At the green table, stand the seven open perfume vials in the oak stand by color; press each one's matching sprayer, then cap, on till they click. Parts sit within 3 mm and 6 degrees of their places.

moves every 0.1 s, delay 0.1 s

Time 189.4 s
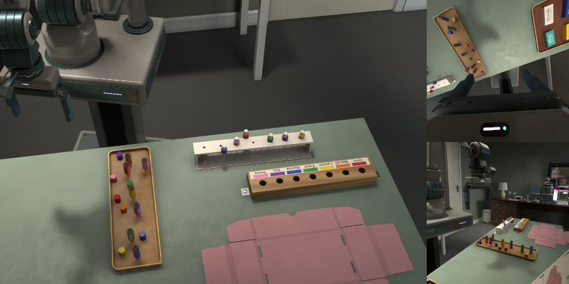C549 R404707447501600500401501514110e400598520

hold
B496500503
B487500511
B474499523
B461499535
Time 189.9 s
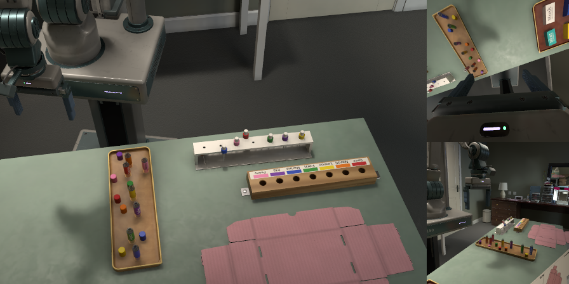C549 R407707451501600501401501511110e402598524

R501499502 B449498544
B440497550
B434496557
R501499501 B431496559
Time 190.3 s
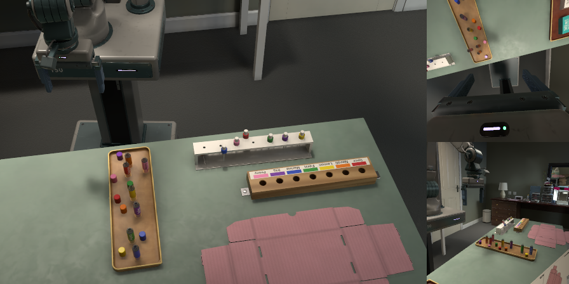C549 R422707476501600500400501497110e407598547

B432496557
B435497554
B441497549
B448498542
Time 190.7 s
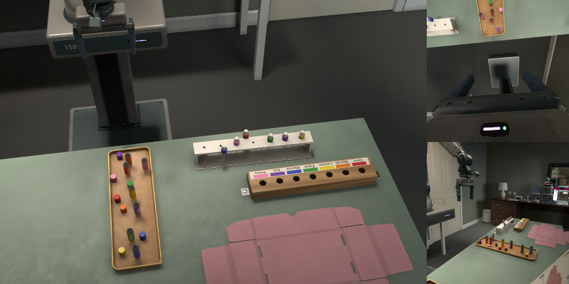C549 R435707506500600500402500482110e409598574

R499501499 B459498535
B472499523
B486499512
R499500498 B498500505
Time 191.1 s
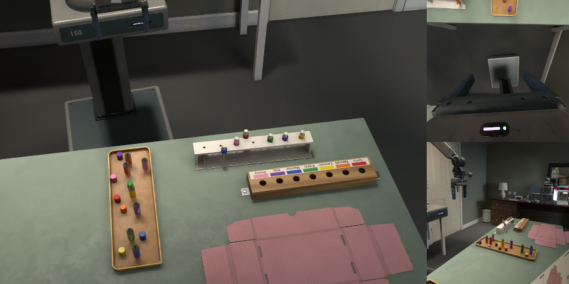C549 R440707522500600500403500475110e408598587

R499500498 B507500510
B513500522
R501501500 B518500536
B523501548
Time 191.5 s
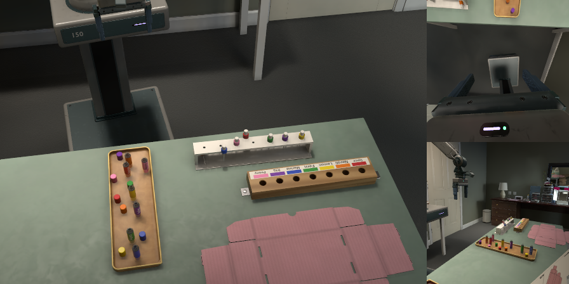C549 R445707519501600500404501471110e411598583

R501500500 B528501558
B532502566
R501500500 B536502572
B540503579
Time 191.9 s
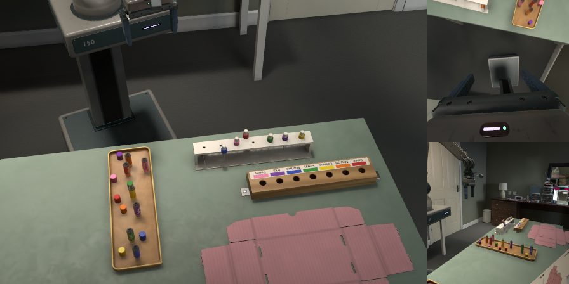C549 R464707517500600501411501455110e420598574

B542503583
B544504588
B545504589
B546504589
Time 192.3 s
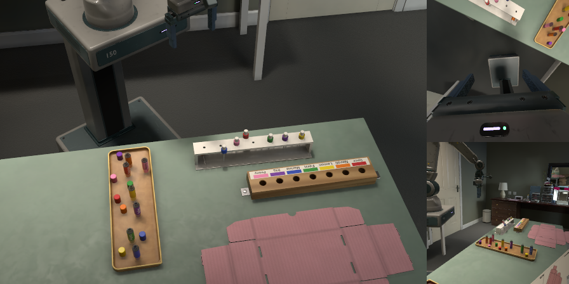C549 R492707518500600501424501435110e435598564

R501500500 B546504587
B545504585
B542504582
B539504576
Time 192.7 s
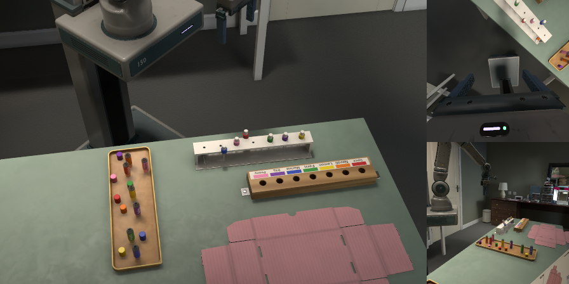C549 R522707528500600501443501418110e453598558

B536503568
B533503559
R500500499 B528502550
B523502542
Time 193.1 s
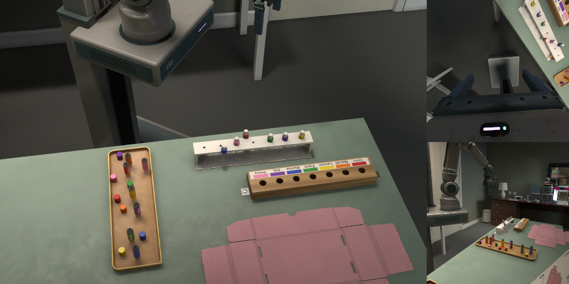C549 R538707537500600501457501410110e467598556

B517502531
B512501521
R499500499 B506501511
hold
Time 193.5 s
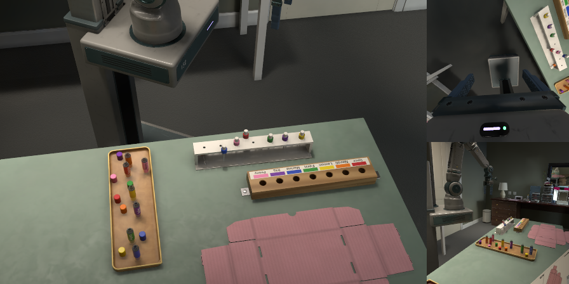C549 R544707541500600501463500407110e473598555

hold
hold
hold
hold
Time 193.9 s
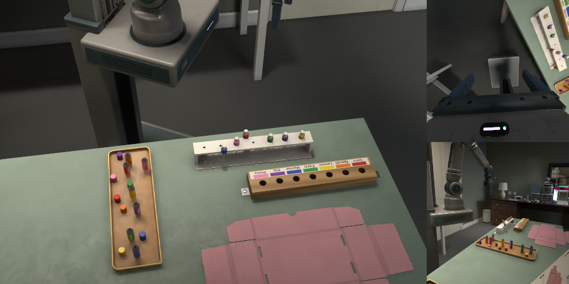C549 R544707541500600501463501407110e472598555

hold
R490498491500503500460 B500500500
R478497482500506500460
R465497471500510500460
